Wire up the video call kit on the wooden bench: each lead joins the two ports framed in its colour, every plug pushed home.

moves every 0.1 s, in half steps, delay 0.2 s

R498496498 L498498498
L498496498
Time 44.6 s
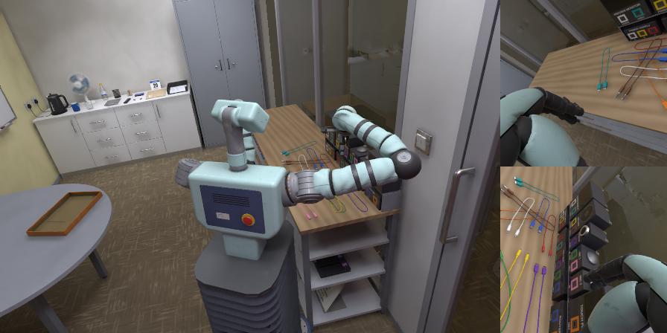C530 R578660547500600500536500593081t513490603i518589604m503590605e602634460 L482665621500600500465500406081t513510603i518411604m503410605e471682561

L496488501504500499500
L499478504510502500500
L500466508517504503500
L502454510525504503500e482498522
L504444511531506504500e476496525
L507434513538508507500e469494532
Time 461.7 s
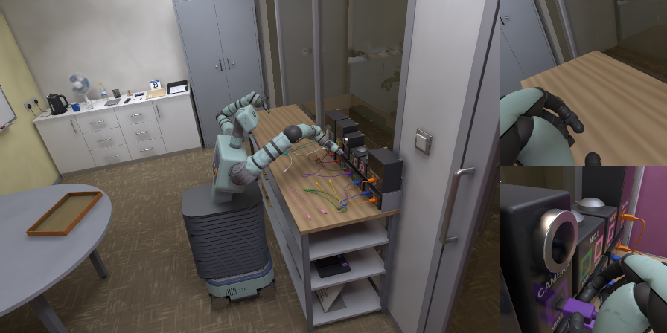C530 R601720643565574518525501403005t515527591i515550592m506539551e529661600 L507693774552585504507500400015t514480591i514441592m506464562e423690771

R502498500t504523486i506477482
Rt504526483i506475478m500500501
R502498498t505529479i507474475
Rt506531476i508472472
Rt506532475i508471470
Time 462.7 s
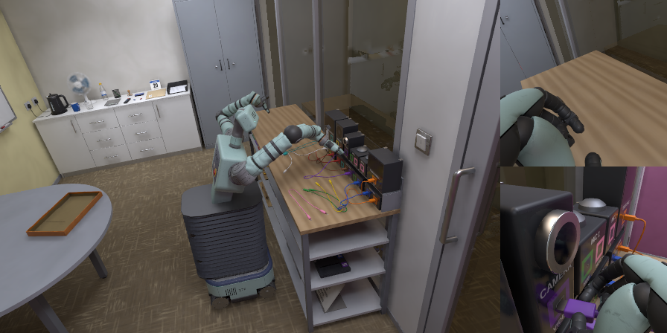C530 R602719643565574518525501403004t513528591i515551592m506538552e530662600 L507693774552585504507500400015t514480591i514441592m506464562e423690771

R500496498500502500500
R499496496500504500500
R499496496500508500500
R500496498500510500500
R500496498500510500500
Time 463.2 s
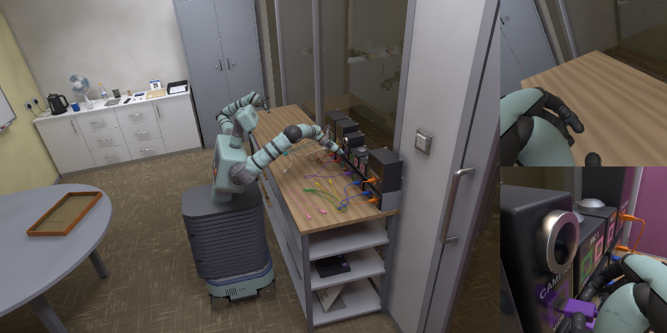C530 R601719643565574517524501403004t513528591i515551592m506538552e529662600 L507693774552585504507500400015t514480591i514441592m506464562e423690771

R502498498500510500500
hold
hold
R503498495
R504498497
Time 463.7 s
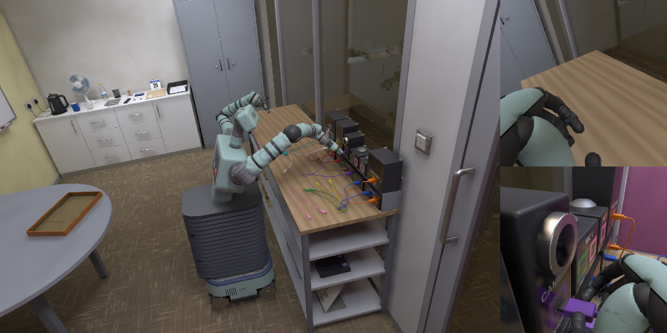C530 R601719643566574511516501401004t514528591i515552593m506538552e529663604 L507693774552585504507500400015t514480591i514441592m506464562e423690771

hold
hold
hold
hold
hold
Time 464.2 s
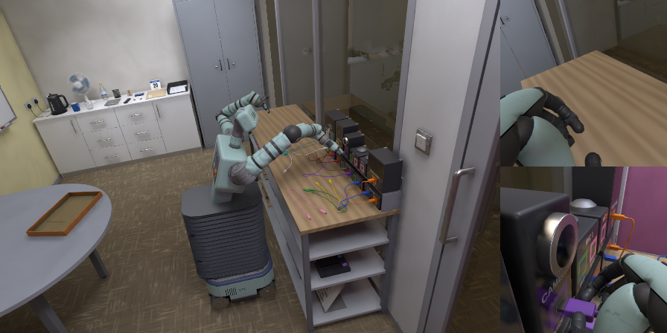C530 R602719643566574511516501401004t514528591i515552593m506538552e529663604 L507693774552585504507500400015t514480591i514441592m506464562e423690771

R502502498t507528477i508471471
R501506496t506526481i507472475
Rt505522485i506475480
R501502496t504519489i505478484
Rt503517490i505479486
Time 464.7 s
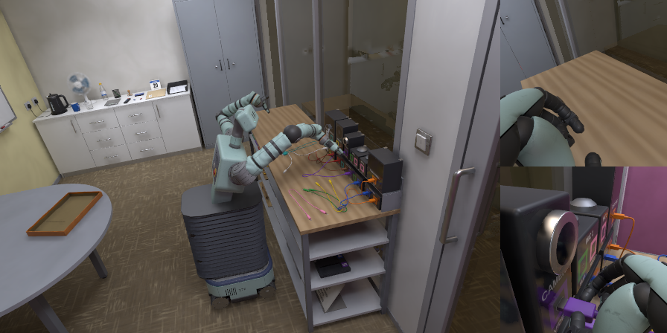C530 R602720643566574512516501401004t514528591i515551592m506538552e529663604 L507693774552585504507500400015t514480591i514441592m506464562e423690771

Rt502517490i504481487
Rt502517491i504483488
Rt501517491i504484489
Rt501516492
hold
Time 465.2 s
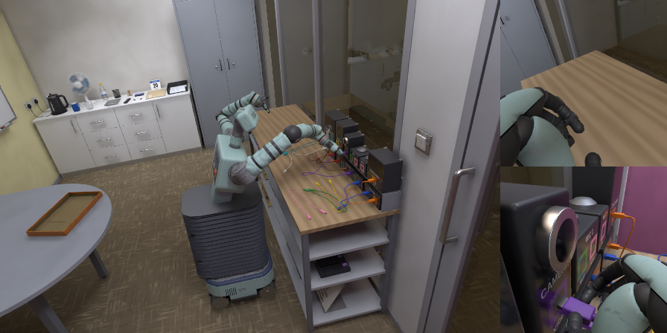C530 R602720643566574512516501401005t516526591i515549592m506538552e530663604 L507693774552585504507500400015t514480591i514441592m506464562e423690771

Rt502520489i505481486m500500501
R504496497t503528480i507475477
R508496499t503529479i507474476
R510496500
R513496502
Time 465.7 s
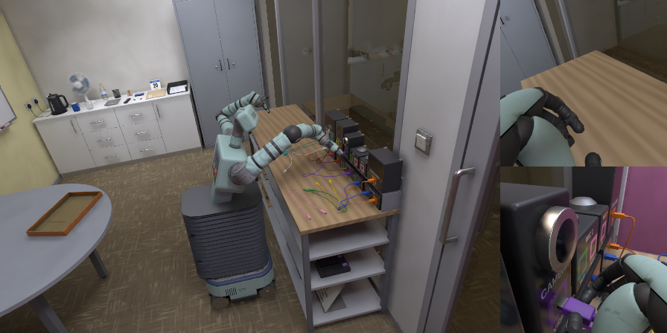C530 R602720643566574511516501401005t516526591i515549592m506538553e530663604 L507693774552585504507500400015t514480591i514441592m506464562e423690771

R515496503
R517498503
R517500503
R515500503
hold
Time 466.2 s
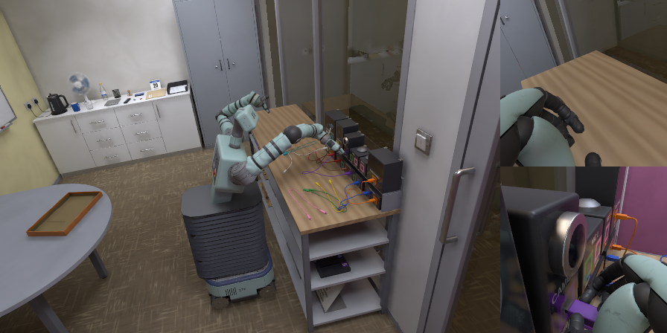C530 R604719643566574511516501401005t514526592i515550592m506538553e530665606 L506693774552585504507500400015t514480591i514441592m506464562e423690771

hold
hold
hold
hold
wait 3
R504496497
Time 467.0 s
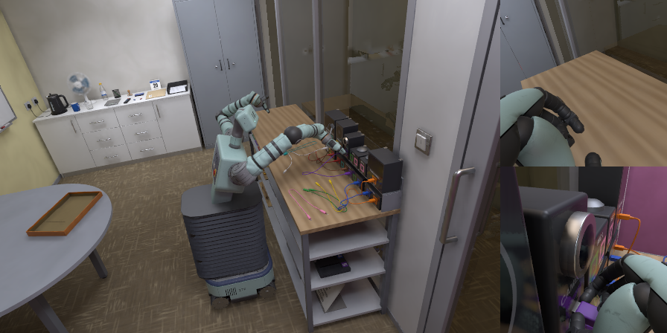C530 R605720644566574511516501401005t514527591i515551592m506538553e530666606 L507693774552585504507500400015t514480591i514441592m506464562e423690771

R503496495t505525483i507475479m500500499
R503496495t505522486i506477482
R503496495t504520488i505479485
Rt504518489i505480486
Rt504517490i504481487
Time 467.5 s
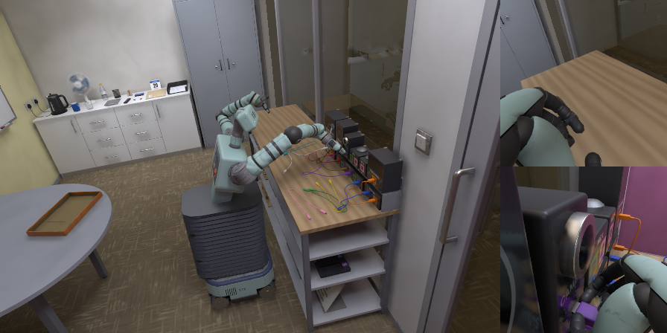C530 R605720643566574511516501401005t514527591i515551592m506538552e530665606 L507693774552585504507500400015t514480591i514441592m506464562e423690771

Rt504517491i504482488
Rt504516492i504483489
hold
hold
R506496497t504519490i504481487m500500501
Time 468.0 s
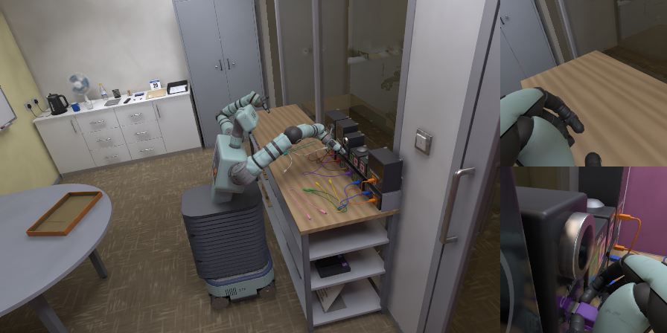C530 R605720643566574511516501401005t514526591i515550592m506538552e530665606 L507693774552585504507500400015t514480591i514441592m506464562e423690771

R508496499t506528480i507475477
R510496500t507532474i509472471
R514496501
R516496501t506532473i508471472
R516496501
hold
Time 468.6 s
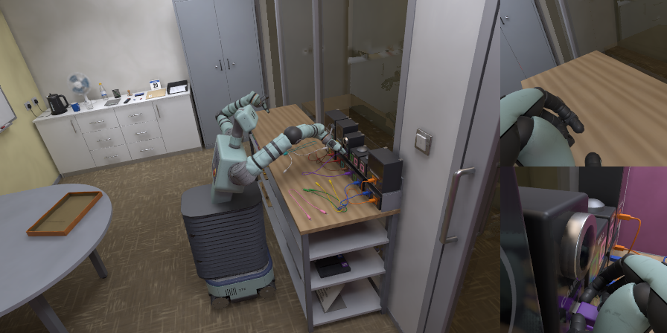C530 R606720643566574511516501401005t513527591i515551592m506538553e530666606 L506693774552585504507500400015t514480591i514441592m506464562e423690771

hold
R508498499t505525482i506474481
R501498496t502510495i502489495
R499498496500500500500t500499500i500501500
R497500496t500499500
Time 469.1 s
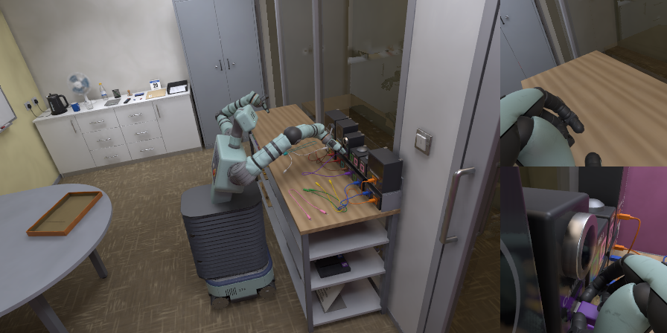C530 R606720644566574511516501401004t513528591i515552592m506538553e530666607 L506693774552585504507500400015t514480591i514441592m506464562e423690771

R489500496t500498500i500503500
R480500492t500498500i500503500
R474500491502498500500t500495499i499505500m500500502
R472498491t501496499i500502500m500499505
R474498491t501498499m500500505
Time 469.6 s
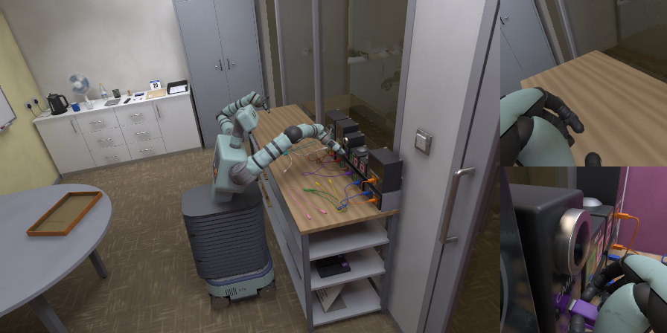C530 R604720643566574511516501401008t513525591i515553592m506538553e530664605 L507693774552585504507500400015t514480591i514441592m506464562e423690771

R476500492t501501500m500500505
R485500495m500499504
R493498497m500499503
hold
Rm500500501
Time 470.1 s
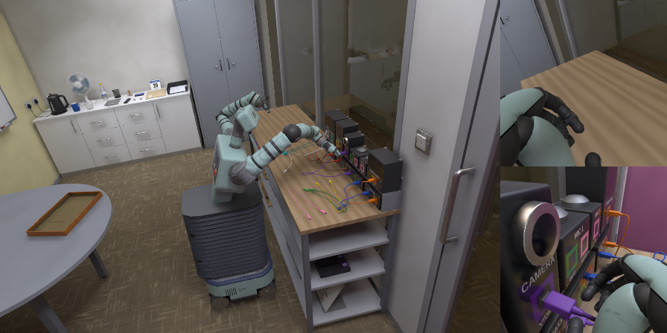C530 R598721642567574512517501401012t514522590i515556592m506537560e529661602 L507693774552585504507500400015t514480591i514441592m506464562e423690771

R498496498500498500500t500502500i500496499
R498498502t500504500i500494499
R499498504500500500500t500504500
Ri501495500
Rt500502500
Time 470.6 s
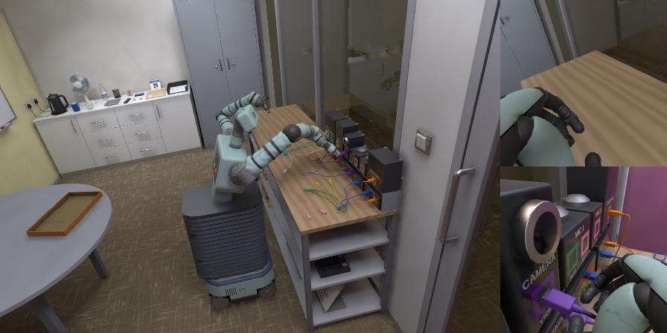C530 R598721642566574513517501402007t514525591i515552591m506536562e529661602 L507693774552585504507500400015t514480591i514441592m506464562e423690771

R500498498t500502500i500497500
Rt500502500
Rt500503500
Rt500502499i500498499
Rt501508495i502491495m500500498
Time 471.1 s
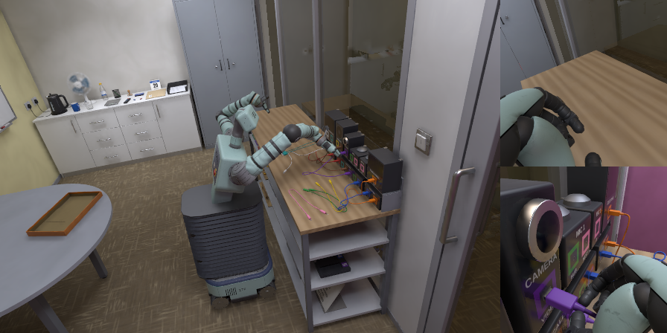C530 R598721643566574512517501401001t514528591i515548591m506536562e529661603 L507693774552585504507500400015t514480591i514441592m506464562e423690771

Rt502513492i503486492m500500497
R501494496t501508496i501491496
R503492495m500500497
R506494497
R510496500m500500497
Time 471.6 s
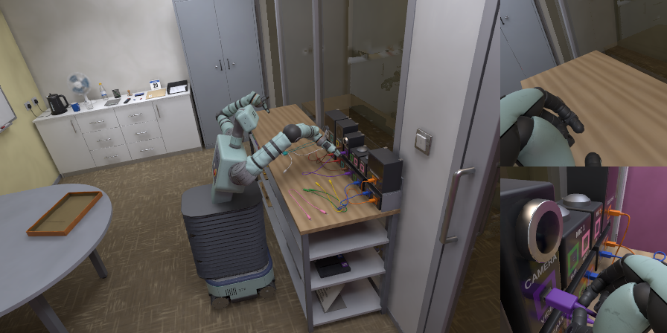C530 R598721642566574512517501401000t515531589i516546591m506537559e529661603 L507693774552585504507500400015t514480591i514441592m506464562e423690771

R513496502t501507497
R514498501t501506498i501493497m500500497
R513498502t501505498i501494497
Rt501504499i501495498m500500498
Rt501503499m500501498
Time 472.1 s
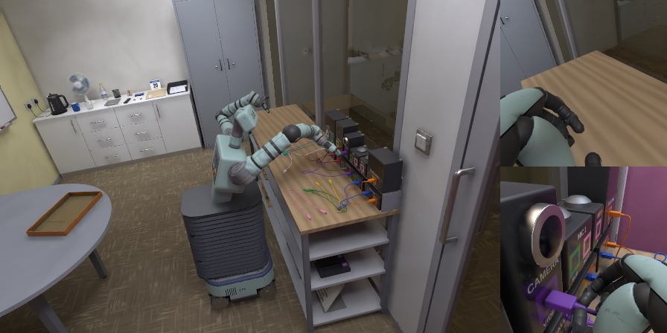C530 R599720642566574512517501401000t515531589i516546591m506537556e529662603 L506693774552585504507500400015t514480591i514441592m506464562e423690771

hold
Rt501504498i501494498
hold
R508498500t500501499i500498499m500500502
R506496501t500495501i499505501m500500505
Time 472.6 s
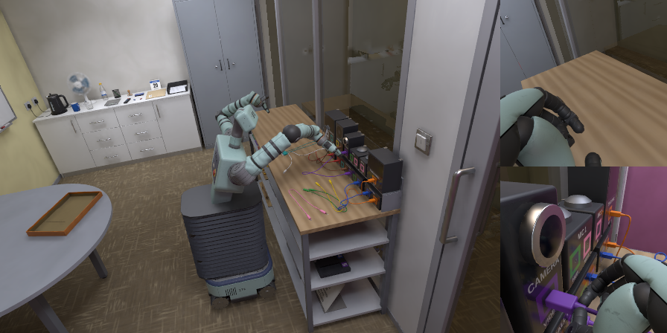C530 R599720642566574512517501401000t515531589i516546591m506538553e529662603 L506693774552585504507500400015t514480591i514441592m506464562e423690771

R502496500t500491502i499510501m500498507
R497494496t500490503i499511502m499499507
R491484494t500492501i499510501
R482470493t500497500m500501504
R470458491i500501500
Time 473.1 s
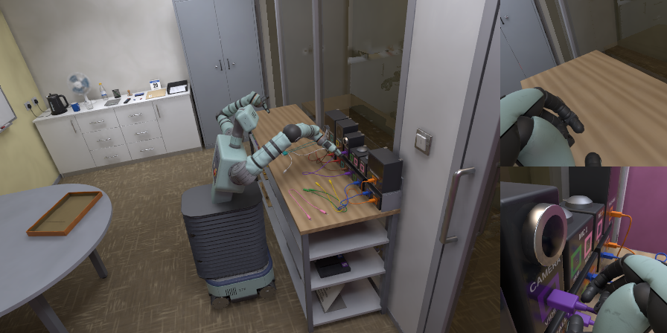C530 R599720643566574512517501402010t514523591i515556592m505536560e529661603 L507693774552585504507500400015t514480591i514441592m506464562e423690771

R464456491i500499500m500500501
R468464492
R477476494
R485488497
R495494497
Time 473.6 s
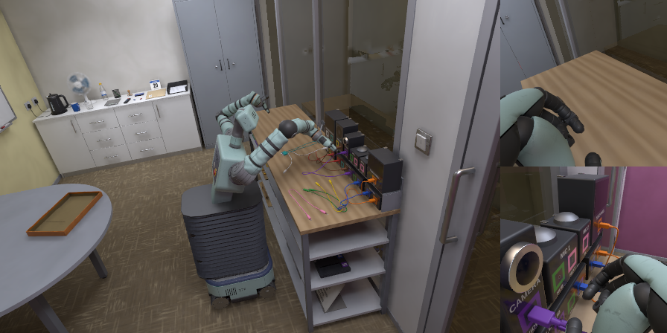C530 R591711641567574513517501402014t514521591i514558591m505537563e524654599 L507693774552585504507500400015t514480591i514441592m506464562e423690771

Re508508499
hold
hold
hold
R498496498
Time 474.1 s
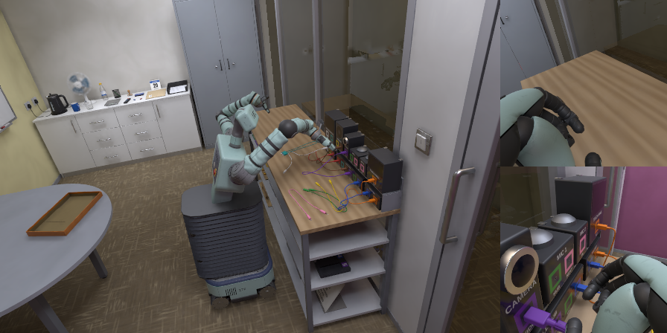C530 R590710641566574512517501402014t514521591i514558591m505537563e524653598 L507693774552585504507500400015t514480591i514441592m506464562e423690771

B499499500
B496496502
B491489506
B486481510
B481474514
B475467517
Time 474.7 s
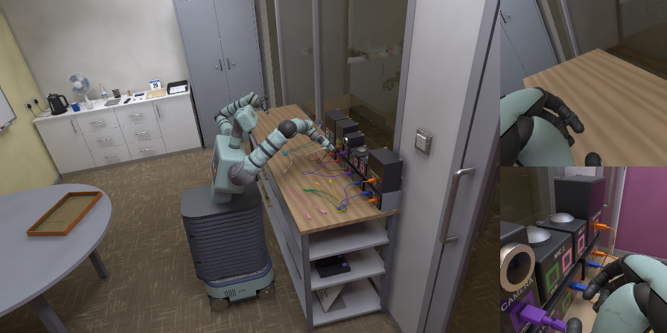C530 R588710640566574513518501402014t514521591i514558591m505537563e522653596 L503694772552586504509499400015t514480591i514441592m506464562e420690768

B471461520
B468456523
B465452525
B462449527
B461447528
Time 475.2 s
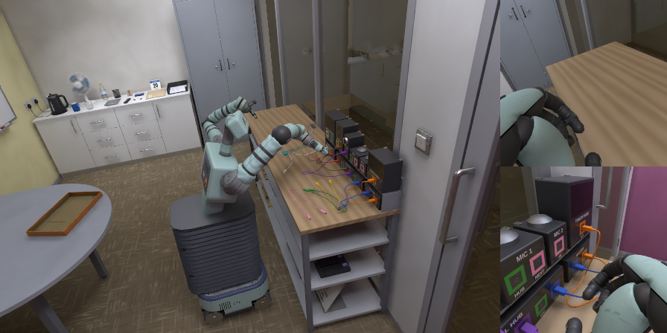C530 R576710628565574518526501403014t514521591i514558591m505537563e515653582 L481693754551585508516500401015t514480591i514441592m506464562e401690746

B460446528
B460446528
B462447527
B463450526
B466454524
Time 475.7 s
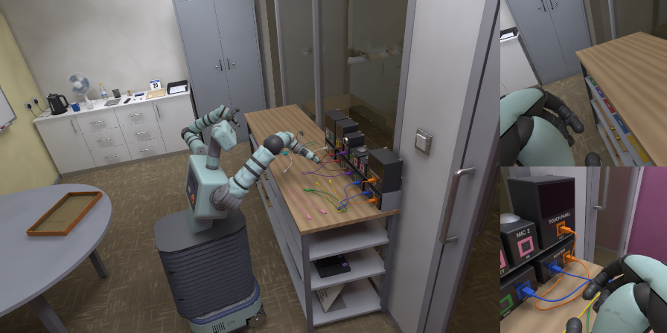C530 R562710613563574525535501406014t514521591i514558591m505537563e505653559 L456693729550585513526500403015t514480591i514441592m506464562e374690710

B469458522
B473463519
B477469516
B482476513
B488484509
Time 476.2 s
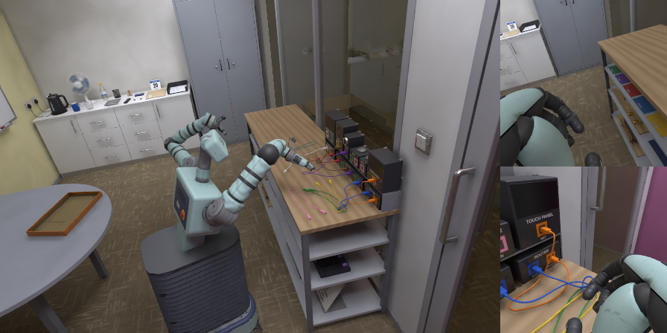C530 R550710596560574530544501410014t514521591i514558591m505537563e499653539 L433693701549585518535500406015t514480591i514441592m506464562e355690677

B493491505
hold
hold
hold
hold
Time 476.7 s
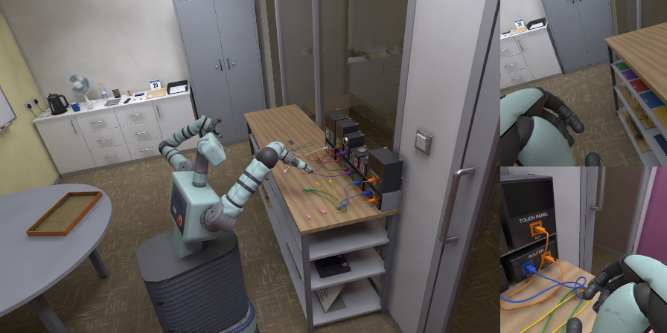C530 R548710593559574532546501411014t514521591i514558591m505537563e497653532 L428693695548585519537500407015t514480591i514441592m506464562e349690666

hold
hold
hold
hold
R504506499500486500500
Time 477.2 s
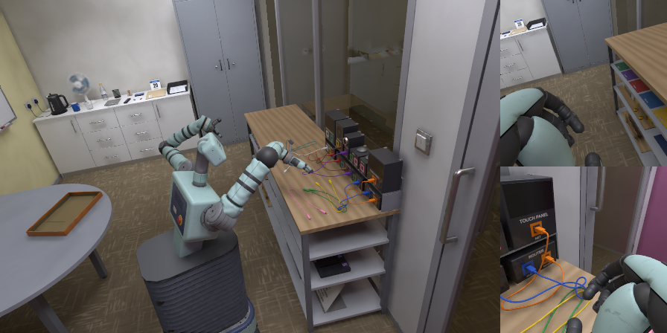C530 R548710593560574532546501411014t514521591i514558591m505537563e497653532 L428693695548585519537500407015t514480591i514441592m506464562e349690666

R510514498500468500500
R514520497500456500500
R514524501498450498500
R515526503500446498500
R515526503500446498500
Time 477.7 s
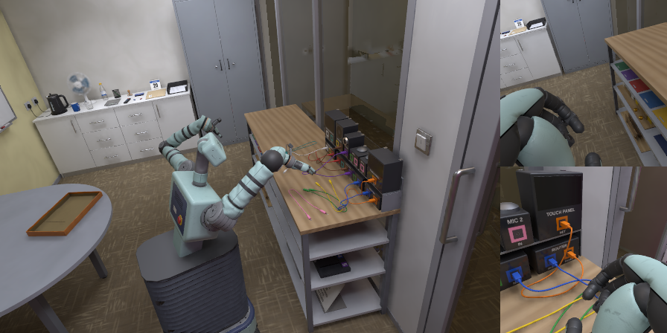C530 R550714594550574545567500426014t514521591i514558591m505537563e501654525 L428693695548585519537500407015t514480591i514441592m506464562e349690666

R515526503502446498500
R515526503503446495500
R513526504505446493500
R513524504507446493500
R511524506507446493500
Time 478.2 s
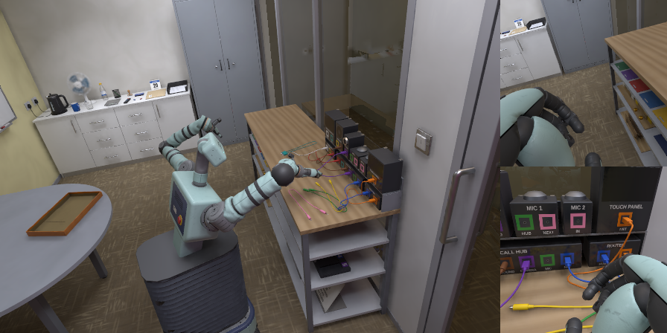C530 R553722596523572565595497469014t514521591i514558591m505537563e510661509 L428693695548585519537500407015t514480591i514441592m506464562e349690666

R513526506509446494500
R513526506507446497500
R513526506504446497500
R512526508498446498500
R512524510492448500500
